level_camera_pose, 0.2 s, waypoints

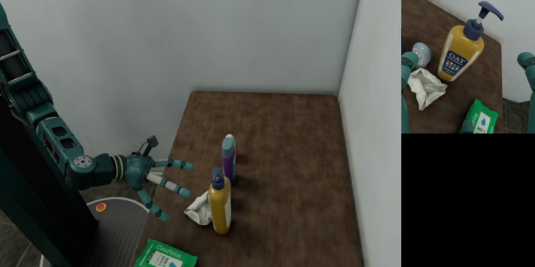R -131 691 517, 82 52 -22, -26 0 -97, 148, tips 0 -84 153, 73 42 153, -73 42 153. Camera 872, -7 69 72, 99 11 0
R467673379582552478474500403148t500500500i500500500m500500500

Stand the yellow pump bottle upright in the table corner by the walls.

R467677379
